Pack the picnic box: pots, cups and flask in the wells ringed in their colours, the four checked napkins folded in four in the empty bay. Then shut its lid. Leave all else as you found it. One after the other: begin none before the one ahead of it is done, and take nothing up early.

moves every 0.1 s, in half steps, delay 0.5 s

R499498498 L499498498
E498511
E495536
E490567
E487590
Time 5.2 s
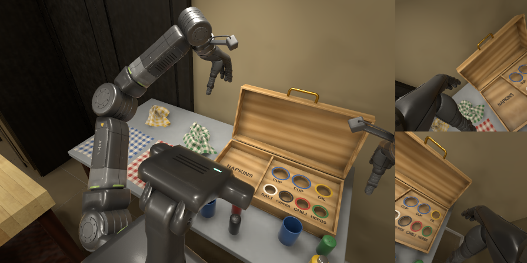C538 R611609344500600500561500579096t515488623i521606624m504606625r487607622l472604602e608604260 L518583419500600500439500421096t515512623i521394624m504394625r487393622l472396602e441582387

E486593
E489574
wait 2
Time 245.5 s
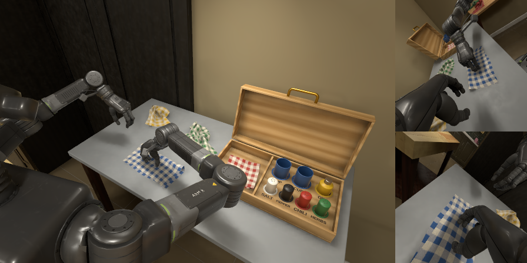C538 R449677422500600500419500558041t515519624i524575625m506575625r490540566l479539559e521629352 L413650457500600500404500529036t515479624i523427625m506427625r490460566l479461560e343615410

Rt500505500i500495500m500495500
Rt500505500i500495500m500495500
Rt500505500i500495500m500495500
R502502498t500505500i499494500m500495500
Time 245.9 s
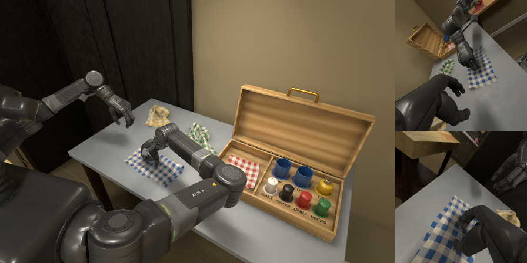C538 R449677422500600500419500558029t515524624i524569625m506568625r490540566l479539559e521629352 L413650457500600500404500529036t515479624i523427625m506427625r490460566l479461560e343615410

Rt501505500i499494500m500495500
Rt501505500i500494500m500495500
Rt500505500i500494500m500495500
Rt500505500i500494500m500495500
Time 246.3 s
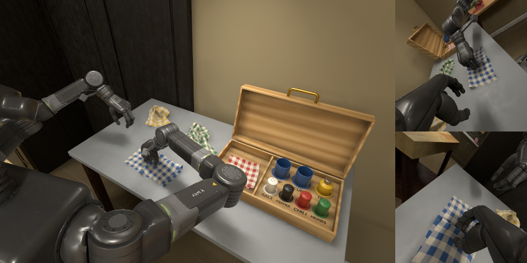C538 R449677422500600500419500558018t514530625i524563626m506562625r490540566l479539559e521629352 L413650457500600500404500529036t515479624i523427625m506427625r490460566l479461560e343615410

Rt500506500i500493500m500495500
Rt500507499i500493498m500494499
Rt500503499m500494499
Rt500507498i499497499m500497499
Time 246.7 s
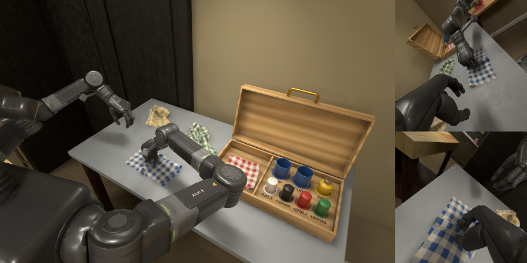C538 R449677422500600500419500558006t515535625i524556626m506556625r490540566l479539559e521629352 L413650457500600500404500529036t515479624i523427625m506427625r490460566l479461560e343615410

Rt501513497i498496499m500497498
Rt501517495i498495498m500495497r500500497l500500497
Rt502519494i498493497m499494496l501500497
Rr500500497
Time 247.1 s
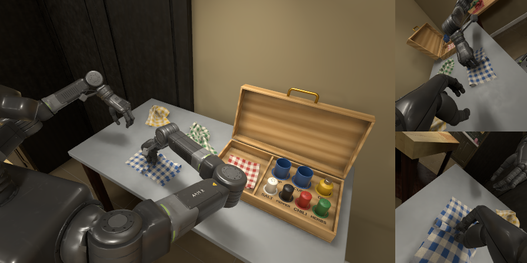C538 R449677422500600500419500558001t515535626i525550626m506552626r490540566l479539559e521629352 L413650457500600500404500529036t515479624i523427625m506427625r490460566l479461560e343615410

Rr500500497l501501498
Rl500500498
Rm500493497r500500497l500500498
Rr500500497l500500498
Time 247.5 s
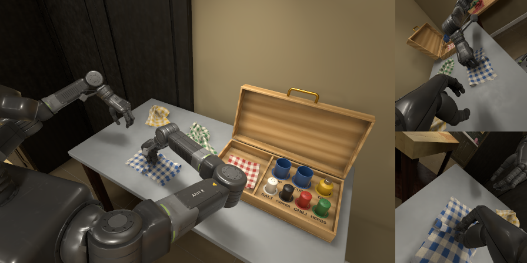C538 R449677422500600500419500558000t515536626i524550626m507552626r490540564l479539558e521629352 L413650457500600500404500529036t515479624i523427625m506427625r490460566l479461560e343615410

Rl500501498
Rr500501498l500501498
Rr500501498l500501498
R499502496
R499494496r499501499l500501499
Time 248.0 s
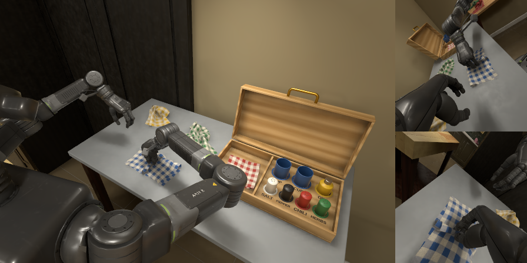C538 R449677422500600500419500558000t515537626i525550626m506552626r490540560l479539554e521629352 L413650457500600500404500529036t515479624i523427625m506427625r490460566l479461560e343615410

R500482498
R500462498r500502499e503478506
R500446498e505470505
R500436498e503468507
R500434498
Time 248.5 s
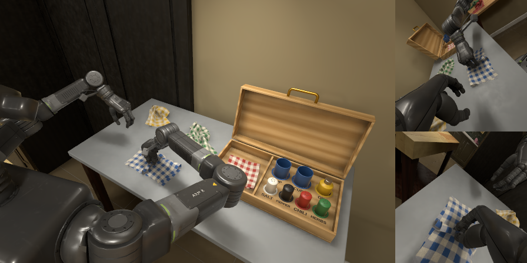C538 R449676422500600500419500558000t515537626i525550626m507552626r490541557l478541552e521629352 L413650457500600500404500529036t515479624i523427625m506427625r490460566l479461560e343615410

R500432498
R500432498
R500432498
R500434498
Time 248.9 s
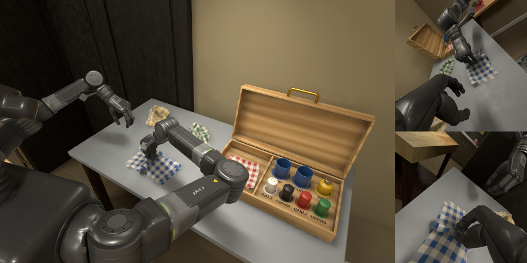C538 R449669422500600500419500558000t515537625i525550626m507552626r490542556l478542551e522625352 L413650457500600500404500529036t515479624i523427625m506427625r490460566l479461560e342615410

R499434496
R503434493500504500500
R512438488500510500500e511464494
R523446481500514500500
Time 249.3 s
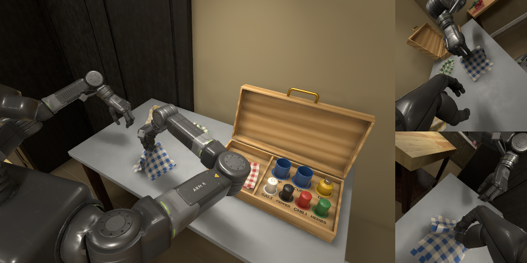C538 R449655422500600500419500558000t515537625i525550626m507552626r490543556l478542551e522619354 L413650457500600500404500529036t515479624i523427625m506427625r490460566l479461560e342615410

R530462474500518500500
R533480469500520500500
R535492469500522500500
R533496471498522500500
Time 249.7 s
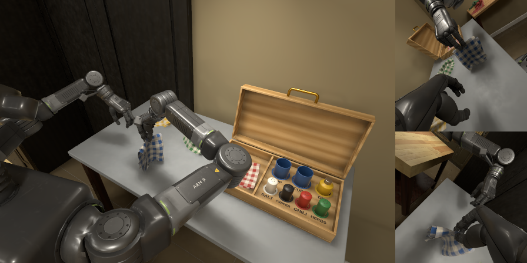C538 R449641422500600500420500560000t515537625i525550626m507552626r490543556l478542551e522613355 L413650457500600500404500529036t515479624i523427625m506427625r490460566l479461560e342615410

R533498471498524500500
R533498471500524500500
R533498469500522500500
R533500469500522500500
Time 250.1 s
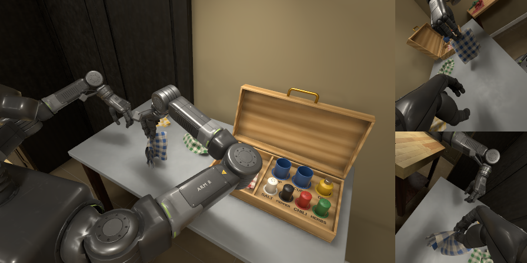C538 R456635417500600501429500570000t515537625i525550626m507552626r490543556l478542551e527608350 L413650457500600500404500529036t515479624i523427625m506427625r490460566l479461560e342615410

R533500471500522500500
R533498471500522500500
R533498469500522498500
R533498469500522498500
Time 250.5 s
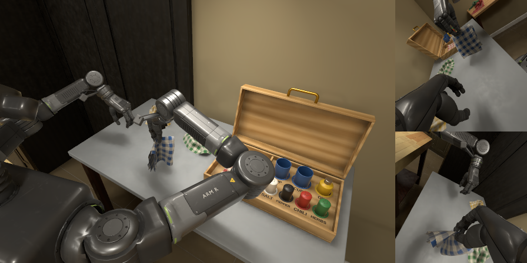C538 R463635411500600500442500581000t515537625i525550626m507552626r490543556l478542551e533607342 L413650457500600500404500529036t515479624i523427625m506427625r490460566l479461560e343615410

R533498471500522500500e517490460
R533498471500522500500
R533498469500524500500
R533498469498524500500
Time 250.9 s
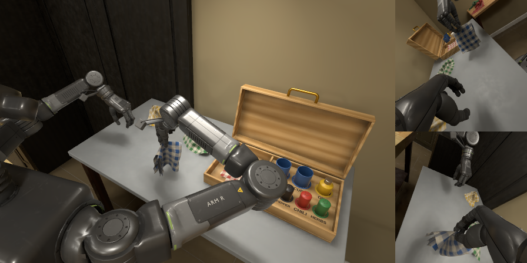C538 R470635405500600500456500590000t515537625i525550626m507552626r490543556l478542551e538607334 L414650457500600500404500529036t515479624i523427625m506427625r490460566l479461560e343615410

R533498471498522500500
R533498471500522500500
R533498471500522498500
R533498469500522498500
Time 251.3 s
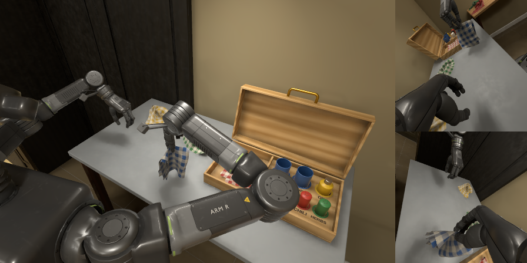C538 R477635399500600500471500596000t515537625i525550626m507552626r490543556l478542551e541605326 L414650457500600500404500529036t515479624i523427625m506427625r490460566l479461560e343615410

R533498471500522500500
R533500471500524500500
R533500471500522500500
R535500471500522498500
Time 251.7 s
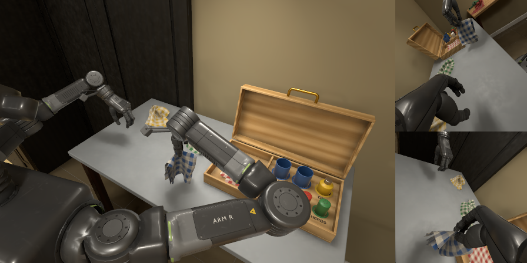C538 R484635393500600500487500599000t515537625i525550626m507552626r490543556l478542551e544605317 L414650457500600500404500529036t515479624i523427625m506427625r490460566l479461560e343615410

R535502473500522498500
R537504472500524500500
R540504474500524500500
R540504474500522500500
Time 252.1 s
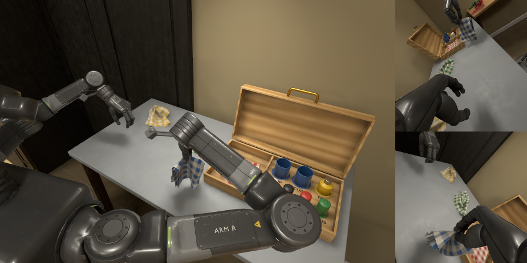C538 R492635387500600500504500600000t515537625i525550626m507552626r490543556l478542551e545605309 L414650457500600500404500529036t515479624i523427625m506427625r490460566l479461560e343615410

R540504474498522500500
R540506474500522500500
R540506476500522498500
R540506476500522498500
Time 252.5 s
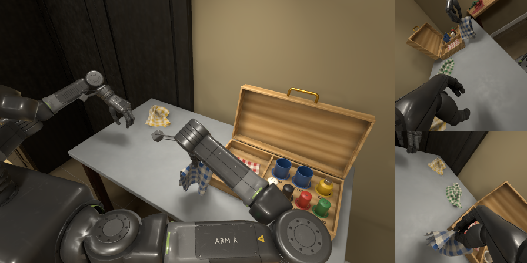C538 R500636382500600500521500598000t515537625i525550626m507552626r490543556l478542551e546604300 L414650457500600500404500529036t515479624i523427625m506427625r490460566l479461560e343615410

R538506476500522500500
R534504477500520500500
R525502483500516500500
R518502486500510498500
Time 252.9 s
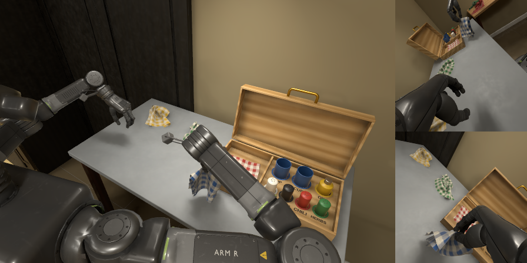C538 R509638377500600500536500593000t515537625i525550626m507552626r490543556l478542551e546604291 L414650457500600500404500529036t515479624i523427625m506427625r490460566l479461560e343615410

R509500492500506498500
R500498498500502500500
hold
hold
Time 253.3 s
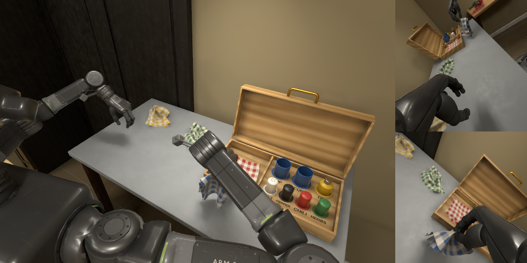C538 R517639372500600500550500587000t515537625i525550626m507552626r490543556l478542551e545604284 L414650457500600500404499529036t515479624i523427625m506427625r490460566l479461560e343615410

hold
hold
hold
R498496498
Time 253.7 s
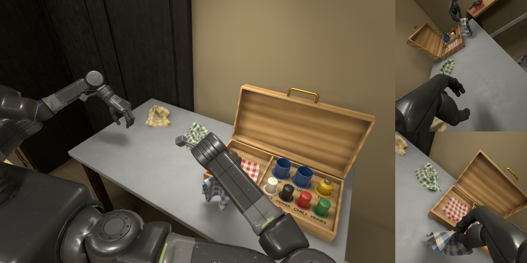C538 R519640371500600500553500585000t515537625i525550626m507552626r490543556l478542551e544603282 L414650457500600500404499529036t515479624i523427625m506427625r490460566l479461560e343615410

hold
hold
hold
hold
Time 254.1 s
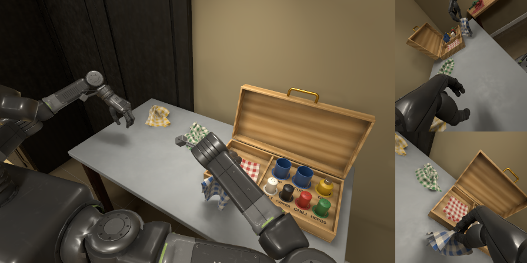C538 R519640371500600500553500585000t515537625i525550626m507552626r490543556l478542551e544603282 L414650457500600500404499529036t515479624i523427625m506427625r490460566l479461560e343615410

hold
hold
hold
R501500506
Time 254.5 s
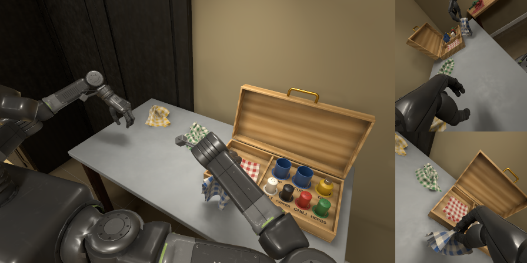C538 R519640371500600500553500585000t515537625i525550626m507552626r490543556l478542551e544603282 L414650457500600500404499529036t515479624i523427625m506427625r490460566l479461560e343615410

R507504513
R512508522
R515510526
R515512528
R515510528
R515510528
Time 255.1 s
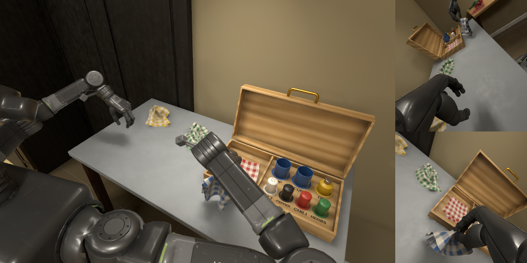C538 R519640372500600500553500585000t515537625i525550626m507552626r490543556l478542551e545603282 L414650457500600500404499529036t515479624i523427625m506427625r490460566l479461560e343615410

R515510528
R515510528
R515510526
R515512526500500500500
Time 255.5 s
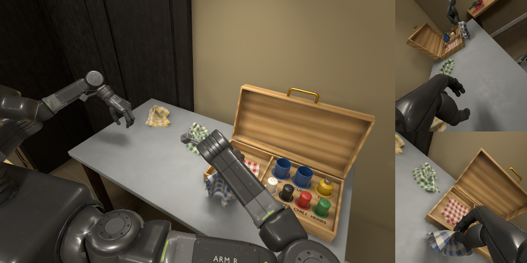C538 R522642377500600500553500585000t515537625i525550626m507552626r490543556l478542551e545604286 L414650457500600500404499529036t515479624i523427625m506427625r490460566l479461560e343615410

R515512528e502502520
R515512528498500500500e501496526
R515510528e501500524
R515510528
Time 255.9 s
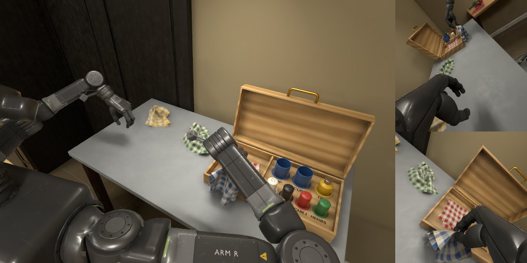C538 R526645384500600500553500585000t515537625i525550626m507552626r490543556l478542551e546606290 L414650457500600500404499529036t515479624i523427625m506427625r490460566l479461560e343615410

R515512526498500500500
R515512526498500502500
R515512528498500502500
R515512528
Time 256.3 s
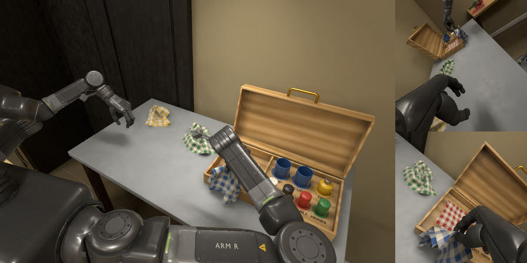C538 R530648389499600499553501585000t515537625i525550626m507552626r490543556l478542551e546606295 L414650457500600500404499529036t515479624i523427625m506427625r490460566l479461560e343615410

R515512526498500500500
R512510522
R510508519
R504504509
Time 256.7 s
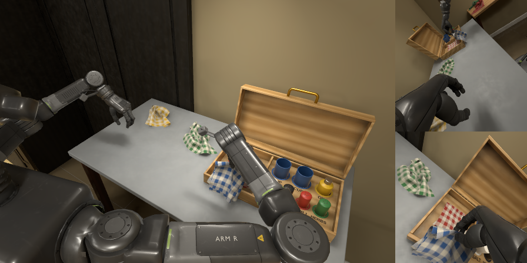C538 R533651395498600497553503585000t515537625i525550626m507552626r490543556l478542551e546607300 L414650457500600500404499529036t515479624i523427625m506427625r490460566l479461560e343615410

hold
hold
hold
hold
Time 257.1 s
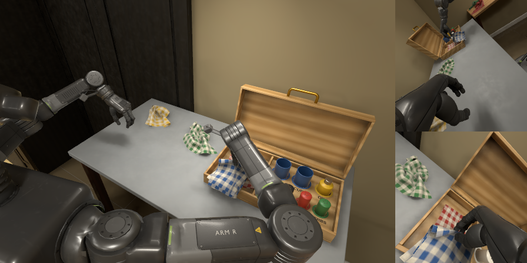C538 R537654401497600496552505585000t515537625i525550626m507552626r490543556l478542551e546609305 L414650457500600500404499529036t515479624i523427625m506427625r490460566l479461560e343615410

R503502506498500500500
R507506513
R510512519498500502500
R510512520496500503500
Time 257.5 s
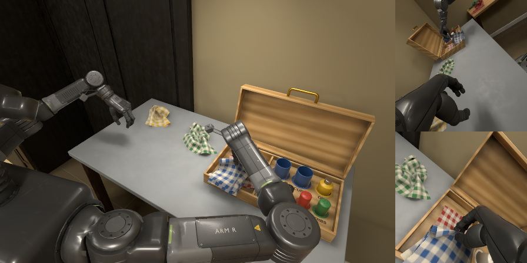C538 R538655402497600496552505585000t515537625i525550626m507552626r490543556l478542551e545609306 L414650457500600500404499529036t515479624i523427625m506427625r490460566l479461560e343615410

R512512520
R510512522498500500500
R512514520498500500500
R510514520496500503500
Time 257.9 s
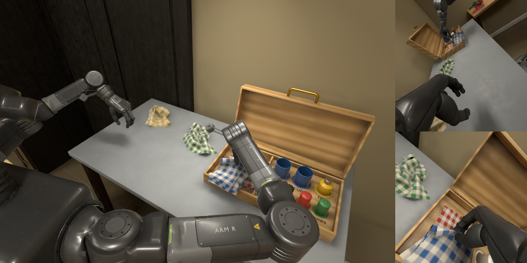C538 R539656404497600495552506585000t515537625i525550626m507552626r490543556l478542551e545610308 L414650457500600500404499529036t515479624i523427625m506427625r490460566l479461560e343615410

R512514520
R512514522496502501500
R512514520496502501500
R510514520496500503500
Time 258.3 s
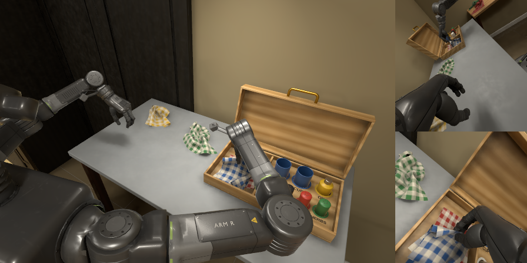C538 R542659408496600493552508585000t515537625i525550626m507552626r490543556l478542551e544611312 L414650457500600500404499529036t515479624i523427625m506427625r490460566l479461560e343615410

R510516520496500503500
R512516520496500503500
R509518517496500503500
R509520513
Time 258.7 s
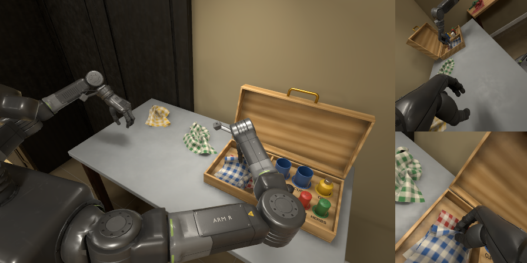C538 R545663413494599490552512584000t515537625i525550626m507552626r490543556l478542551e543613318 L414650457500600500404499529036t515479624i523427625m506427625r490460566l479461560e343615410

R504522509
R503518506500500498500
R500508502
hold
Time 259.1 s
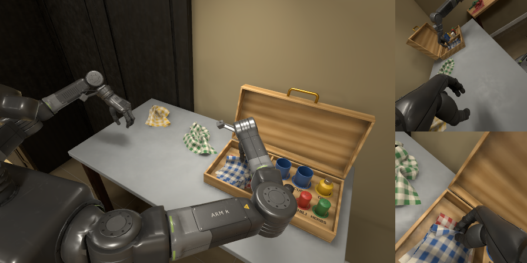C538 R547667417492599487552516584000t515537625i525550626m507552626r490543556l478542551e541614324 L414650457500600500404499529036t515479624i523427625m506427625r490460566l479461560e343615410

R498498498
hold
hold
Rt502516495r499501500
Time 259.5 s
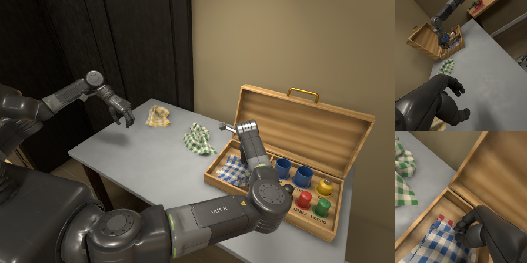C538 R549672420491599486552517584000t515537625i525550626m507552626r490543556l478542551e540616327 L414650457500600500404499529036t515479624i523427625m506427625r490460566l479461560e343615410

Rt501509497i498500499m500500498r499499502l500500501
Rt501496499i499511501m500510499r500498506l500499503
Rt500488499i499516501m500515499r500497506l500498505
Rt500484499i500516500m499515500r500499507
Rt500489500
Rt500496500i500505499m500503500l501500502
Rr500500502
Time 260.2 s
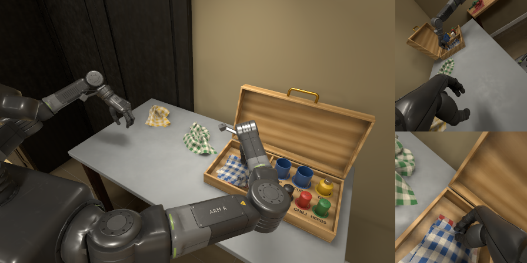C538 R549672420491599486552517584000t515537625i525551626m507553626r490543557l478542551e540616327 L414650457500600500404499529036t515479624i523427625m506427625r490460566l479461560e343615410

Rr500500501l501500502
Rl500500502
hold
hold
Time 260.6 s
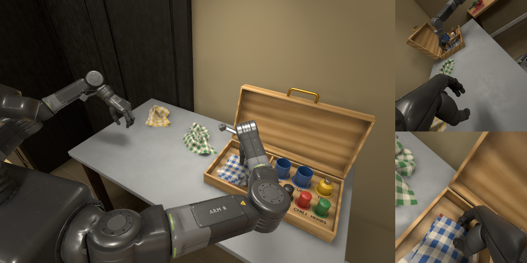C538 R549672420491599486552517584029t515525624i524568626m506569625r490540564l478540556e540616327 L414650457500600500404499529036t515479624i523427625m506427625r490460566l479461560e343615410

R498488498
R498480500e500488502
R498474500l501499500
R500474500502500500500
R500474500
R498470500502500500500
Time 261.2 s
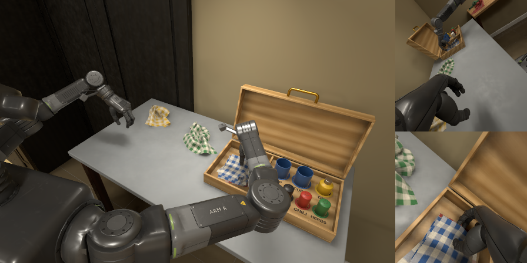C538 R549672420491599486552517584030t515524624i524570625m506569625r490540566l478540559e540616327 L414650457500600500404499529036t515479624i523427625m506427625r490460566l479461560e343615410

R496458499504498497500
R491448498504498497500
R479442496506494497500
R464440495507490497500
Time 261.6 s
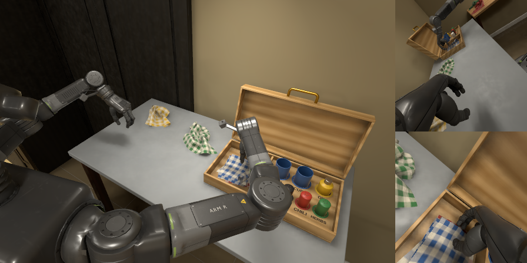C538 R549668420491599486552516584030t515524624i524570625m506569625r490540566l479539559e540614327 L414650457500600500404499529036t515479624i523427625m506427625r490460566l479461560e343615410

R453444491507486497500
R447448488507482497500
R444450486507482497500
R445452488507482497500e505484485
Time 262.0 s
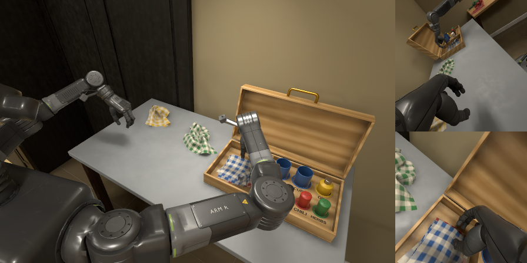C538 R548661420493599488552514585030t515524624i524570625m506569625r490540566l479539559e541612326 L414650457500600500404499529036t515479624i523427625m506427625r490460566l479461560e343615410

R447454490507484497500
R453458489507486497500
R462466491506488499500
R476478492504492499500
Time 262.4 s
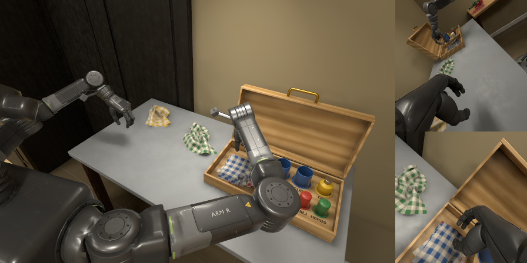C538 R540649419496600493544508590030t515524624i524570625m506569625r490540566l479539559e542609322 L414650457500600500404500529036t515479624i523427625m506427625r490460566l479461560e343615410

R487488496
R496494499500498500500
hold
R498498498
